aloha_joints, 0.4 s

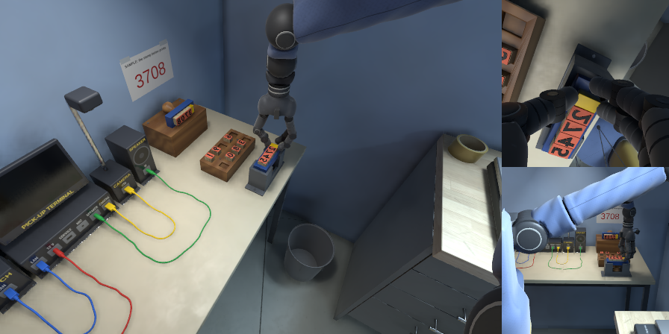R joints 6 117 -27 111 -64 19 -87, 454 -758 118, -6 1 -100, -97 -24 6, 16, tips 0 -20 177, 15 13 176, -15 24 178. Torso joints 612. Base. Camera 344 -139 665, 19 -65 -74, -94 -34 6
[0.100, 2.041, -0.477, 1.934, -1.125, 0.336, -1.526, 0.10, 0.000, -0.020, 0.177, 0.015, 0.013, 0.176, -0.015, 0.024, 0.178, 0.612, 0.000, 0.000, 0.000]

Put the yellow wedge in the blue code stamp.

[0.099, 2.042, -0.475, 1.934, -1.127, 0.337, -1.525, 0.11, 0.000, -0.021, 0.176, 0.015, 0.014, 0.176, -0.015, 0.026, 0.178, 0.612, 0.000, 0.000, 0.000]
